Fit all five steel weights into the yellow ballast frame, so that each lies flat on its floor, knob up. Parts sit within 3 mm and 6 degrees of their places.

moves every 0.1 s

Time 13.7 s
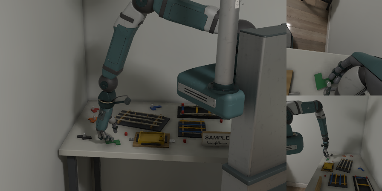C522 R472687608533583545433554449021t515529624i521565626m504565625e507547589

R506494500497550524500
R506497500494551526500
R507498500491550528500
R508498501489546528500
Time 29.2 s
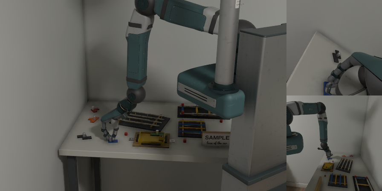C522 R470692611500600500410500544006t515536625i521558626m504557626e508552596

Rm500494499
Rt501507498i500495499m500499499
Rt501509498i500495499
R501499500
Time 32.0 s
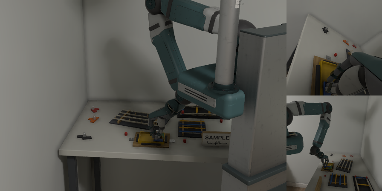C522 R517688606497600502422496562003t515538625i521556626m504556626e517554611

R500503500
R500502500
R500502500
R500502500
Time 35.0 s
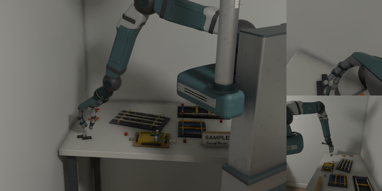C522 R445684618499600498411500545016t515531625i521562626m504563626e508552594

R500506500
hold
hold
R495505503
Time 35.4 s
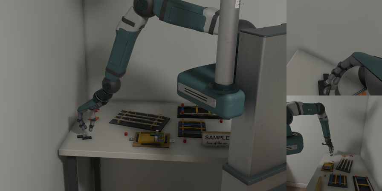C522 R445685618499600498411500545016t515531625i521562626m504563626e507553594

R489510506
R489515506
R493516504
R498512502
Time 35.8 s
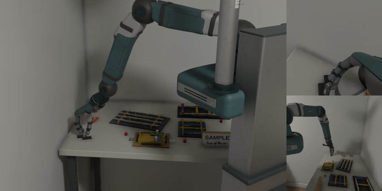C522 R441691620499600498411500545016t515531625i521562626m504563626e506560595

R499506501
hold
hold
Rt500507500i500494500m500494500
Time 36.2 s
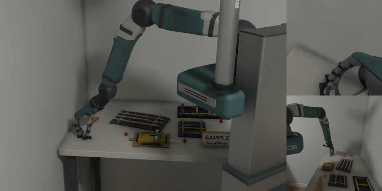C522 R441692620499600498411500545016t515531625i521562626m504563626e506562595

hold
Rt500507499i500493499
Rt500506499i500493499m500494499
Rt500502499i499498499m500494499
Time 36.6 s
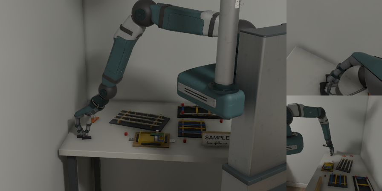C522 R441692620499600498411500545005t515537625i522556626m504556626e506561595

Rt500504498i499498499m500499499
Rt501508497i499497498m500500499
Rt500507498i500497499
R501499500
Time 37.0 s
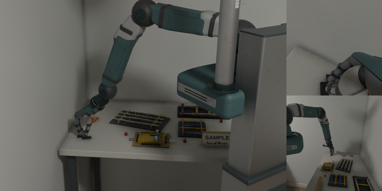C522 R441692620499600498411500545004t515537624i521557626m504557625e506561595

R501491500
R502480500500501500500
R511468500
R523462500499502500500
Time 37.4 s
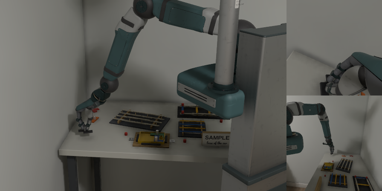C522 R444683620498600498411500546004t515538624i522557626m504557625e507554595

R539470499499504500500
R552484499499506500500i499495498m500498499
R558496499499506500500t501506498
R559499499499507500500
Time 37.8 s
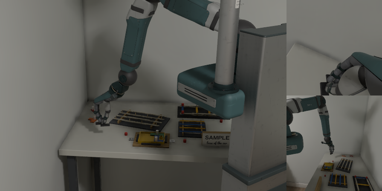C522 R464677620498600497415499553004t515537624i521556625m504557625e513541597

R559500499499508500500i500496499
R559500500499508500500
R560501500499508499500
R559501500499509499500
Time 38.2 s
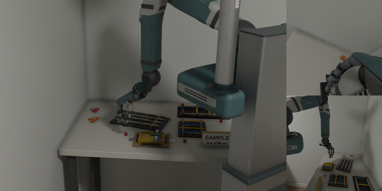C522 R488677620497600496422500562004t515538624i522557626m504557625e519537602

R559502500499510500500
R555505500500510500500
R541511501500508500500
R524515501500505500500
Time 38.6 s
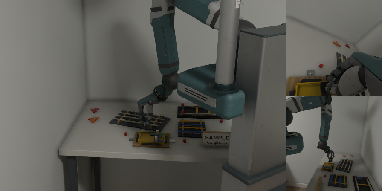C522 R507680620496600496430500571004t515538624i522557626m504557625e524539610

R510513501
R503509501
R501504501500500499500
hold
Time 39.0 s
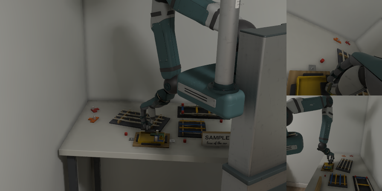C522 R509683620496600496431500572004t515538624i522557626m504557625e523543613

hold
hold
R500504499503498501500
R500509499505497502500
R501512499505497502500
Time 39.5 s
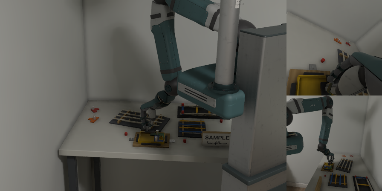C522 R509685620495600499429497570004t515538624i522557626m504557625e522546613

R501511499503498501500
R501508499502499501500
R500505499
R500504500
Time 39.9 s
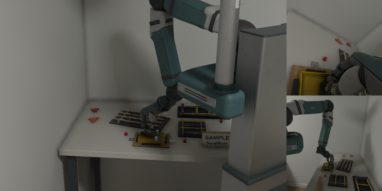C522 R509688620493600502428494569004t515538624i522557626m504557625e521552614

R500504500
R500503500
R500502500
hold
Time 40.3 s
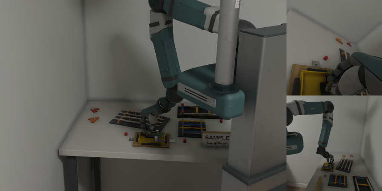C522 R509690620493600502428494569004t515538624i522557626m504557625e521553615

R500501500
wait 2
R500500500t500504499
R500499500t500501500i500499500m500499500
R500498500t500499500i500501500m500501500
R500496500t500497500i500503500m500503500
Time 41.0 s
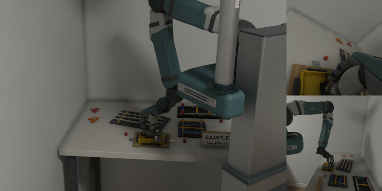C522 R509690620493600502428494569005t515537625i522557626m504557625e521553615

R500488500t500495500i500505500m500506500
R498480503t500495500i500506500
R490473512503500502500i500504500m500503500
R480471523506501506500i499501500
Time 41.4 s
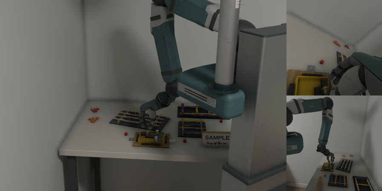C522 R507682621492600504428492569016t515532625i522563626m504563625e523546613

R471479533510501510500
R467491538513501514500
R465499541515501515500
R464501541515501515500
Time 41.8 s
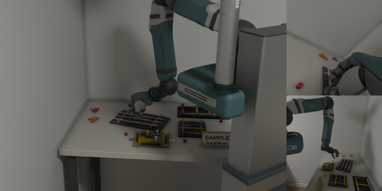C522 R493677637476595520432469567016t515531625i521562626m504563625e523548615

R464501542513501512500
R463501542510501509500
R462500544
R462499544501501500500
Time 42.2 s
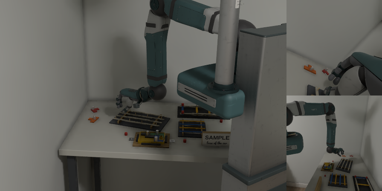C522 R477677654464588532438452562016t515531625i521562626m504563625e522556617

R461498545496501495500
R460498545492500491500
R460498546489500488500
R460497546487500486500
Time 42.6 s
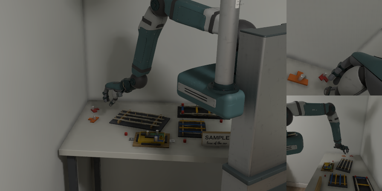C522 R461677672474594524433465566016t515531625i521562626m504563625e522557618

R461497545486500486500
R463497543487500487500
R471498534491500491500
R480498524495500495500
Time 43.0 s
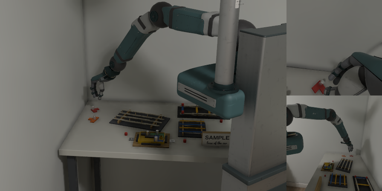C522 R447676688492599508430489570016t515531625i521562626m504563625e522569620

R490499513
hold
hold
hold
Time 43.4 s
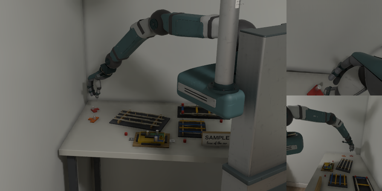C522 R444676691494600506429491570016t515531625i521562626m504563625e522574620

R500503500
R500509500e500510500
R500518500e500518500
R500523500e500522500
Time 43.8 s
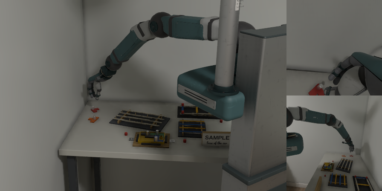C522 R444679691494600506429491570016t515531625i521562626m504563625e522578620

R500521500e500521500
R500514500e499515500
hold
hold
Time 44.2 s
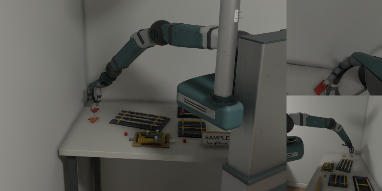C522 R444686691494600506429491570016t515531625i521562626m504563625e522585620

hold
hold
hold
R495506505
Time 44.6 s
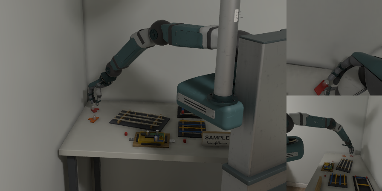C522 R444686691494600506429491570016t515531625i521562626m504563625e522584620

R491511508
R492517508
R495517505
R498512502
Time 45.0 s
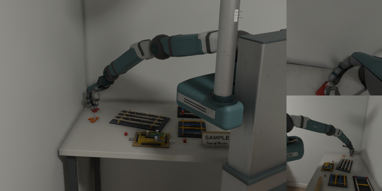C522 R441692694494600506429492570016t515531625i521562626m504563625e522598619

R499506501t500506500i500494500m500495500
hold
Rt500506500i500493500m500495500
R500500500t500506500i500493500m500495500
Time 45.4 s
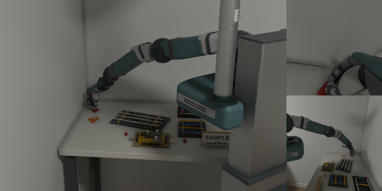C522 R441693694494600506429491570007t515536625i521557627m504557625e523602619

Rt500500499i500498499m500495500
Rm500495500
R500501500500499499500t501506498i500493498m500499499
Rt501509498
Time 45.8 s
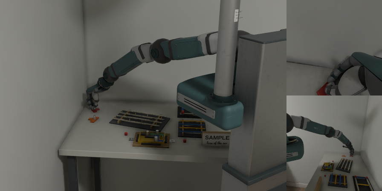C522 R441693694494600506429492570004t515535624i521555626m504555626e523602618

R500498500500500500500
R500490500t501507498
R501478499500499499500t501506499
R502462493501494494500
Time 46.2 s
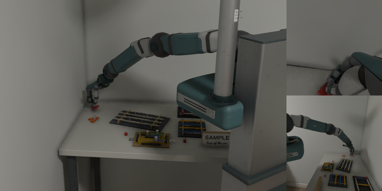C522 R441688694495600506428492569003t514537625i522554627m504556626e522596619

R504454483501486487500
R507465468502472476500
R510484455501459467500i499495498m501497499
R512497447499451464500
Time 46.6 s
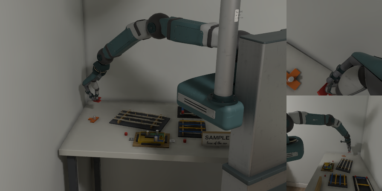C522 R446676680526596514408520533003t514537625i522554626m504556626e519577617

R514500446497447466500
R515501446495445469500t502507498
R516501446492444472500
R517501447489443474500
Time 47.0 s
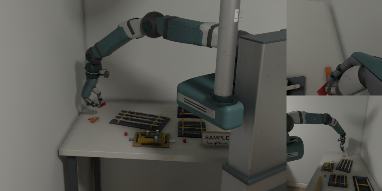C522 R453676660544582537426556462003t515537625i522554626m504556626e514575610

R518500448486443476500
R519500448482443478500
R519501449479444480500
R519509453477447483500
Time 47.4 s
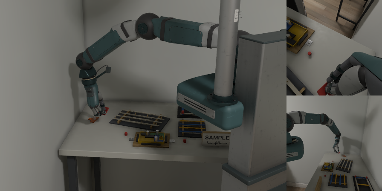C522 R460676640532582548495552415003t515537625i522554626m504556626e509575603

R516519460477455486500
R511528474484471491500
R505530489492487496500
R502520497
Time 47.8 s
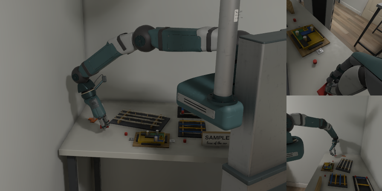C522 R463687631525587542531534411003t515537625i522554626m504556626e506585599

R501508500
hold
hold
R501504501497497499500
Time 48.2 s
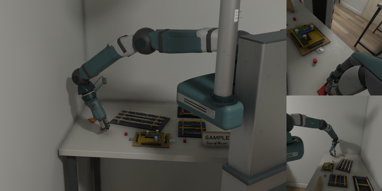C522 R463688631525587542531534411003t515537625i522554626m504556626e506588599

R501508502495494498500
R502511503496496498500
R502509504498499499500
R503508505
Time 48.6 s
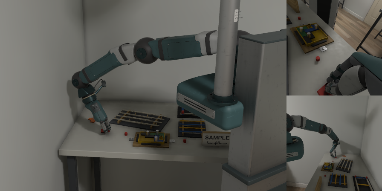C522 R464692632525589539536529411003t515537625i522554626m504556625e507597599

R503507506500501500500t501505499i499496499m500498499
Rt500502500i500499500m500499500
Rt499499500i500501500m500502501
R500500500t499498500i500504500m500504501
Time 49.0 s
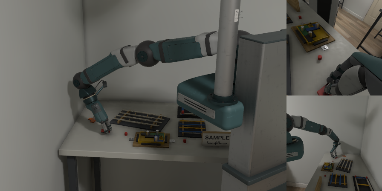C522 R465693633525589539536529411005t515535626i522555627m504555625e508600600

R500498500t499496499i500506499m500507500
R500490500502503500500t500493499i500514500m500511501
R500481499506508501500i500508499m500507500
R500481497514521505500t500498499i500503499m500502500
